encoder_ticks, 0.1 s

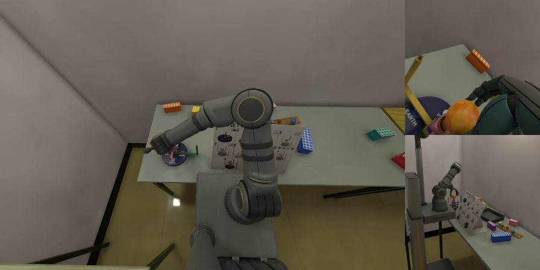R joints -5 41 65 120 88 -61 -63, 325 332 144, 0 0 -100, 99 12 0, 59, tips 12 3 105, 18 74 106, 3 75 106. Torso joints 576. Base. Camera 7 161 753, 52 1 -86, 2 -100 0
1994,2509,2792,3419,3049,1350,1331,59,12,3,105,18,74,106,3,75,106,576,0,0,2048

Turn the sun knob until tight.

2172,2486,2848,3498,2940,1630,1032,59,12,3,105,18,74,106,3,75,106,576,0,0,2048
